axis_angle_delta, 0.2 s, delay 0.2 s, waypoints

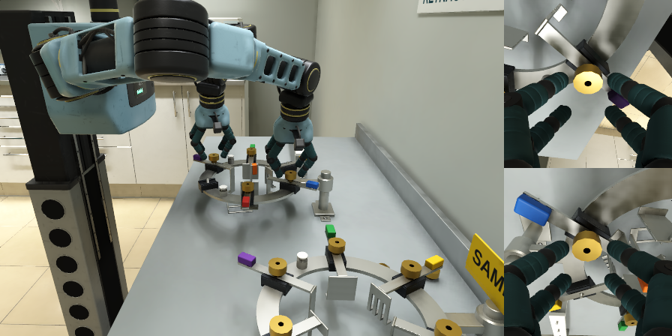R 473 -108 137, -2 24 -97, -100 -9 0, 34, tips 19 -25 131, 19 25 131, -19 25 131, -19 -25 131. L 281 1 137, -6 23 -97, -96 -27 0, 35, tips 19 25 131, 19 -26 131, -19 -25 131, -19 25 131. Base. Camera 408 -861 452, -3 92 -39, 100 3 0

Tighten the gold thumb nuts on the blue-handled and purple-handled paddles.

right position: -1.2 -0.7 0.0; rotation: 0.00 0.00 1.00 52.5; thumb: 0.0 0.0 0.0; index: 0.0 0.0 0.0; middle: 0.0 0.0 0.0; ring: 0.0 0.0 0.0
left position: -1.2 -1.1 -0.1; rotation: 0.00 0.00 1.00 60.7; thumb: 0.0 0.0 0.0; index: 0.0 -0.1 0.0; middle: 0.0 0.0 0.0; ring: 0.0 0.0 0.0
base: 0.0 0.0 0.0
